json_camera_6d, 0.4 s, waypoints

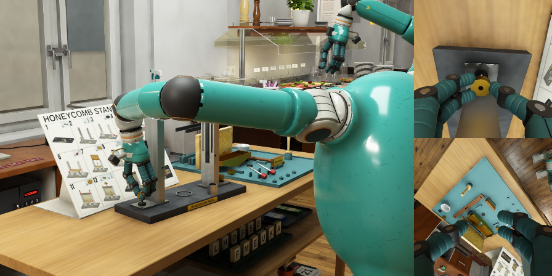R 421 -250 1868, -29 91 29, 27 36 -89, 38, tips 0 -28 145, 12 27 147, -12 27 147. L -177 143 1427, 11 94 31, -73 -13 67, 16, tips 0 16 145, 12 -18 146, -12 -16 146. Base. Camera 480, 0 -98 -19
{"right": {"position": [0.421, -0.250, 1.868], "rotation": [0.920, 0.179, 0.347, 0.266, 0.363, -0.893], "gripper": 0.038, "thumb": [0.000, -0.028, 0.145], "index": [0.012, 0.027, 0.147], "middle": [-0.012, 0.027, 0.147]}, "left": {"position": [-0.177, 0.143, 1.427], "rotation": [-0.671, 0.300, -0.678, -0.733, -0.132, 0.667], "gripper": 0.016, "thumb": [0.000, 0.016, 0.145], "index": [0.012, -0.018, 0.146], "middle": [-0.012, -0.016, 0.146]}, "base": [0.000, 0.000, 0.000]}

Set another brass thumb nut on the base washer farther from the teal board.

{"right": {"position": [0.421, -0.250, 1.868], "rotation": [0.920, 0.179, 0.347, 0.266, 0.363, -0.893], "gripper": 0.038, "thumb": [0.000, -0.028, 0.145], "index": [0.012, 0.027, 0.147], "middle": [-0.012, 0.028, 0.147]}, "left": {"position": [-0.177, 0.151, 1.429], "rotation": [-0.671, 0.300, -0.678, -0.734, -0.133, 0.666], "gripper": 0.001, "thumb": [0.000, 0.000, 0.138], "index": [0.012, -0.005, 0.141], "middle": [-0.012, -0.003, 0.141]}, "base": [0.000, 0.000, 0.000]}
